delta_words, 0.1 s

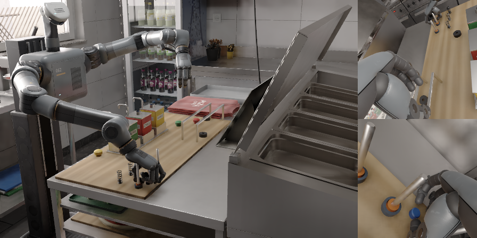R -115 634 1243, 0 100 0, 96 0 -28, 15, tips 18 25 108, 26 68 109, 6 44 75, -13 40 67. L 3 409 1796, -1 100 1, -16 -1 99, 36, tips 17 -21 124, 26 -73 124, 6 -73 124, -13 -40 67. Base. Camera 649, -1 31 95, 100 2 0

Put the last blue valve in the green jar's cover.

R right 0 close 1t500502500i500498500m500500500r500500500 L right 0 open 1t500500500i500500500m500500500r500500500
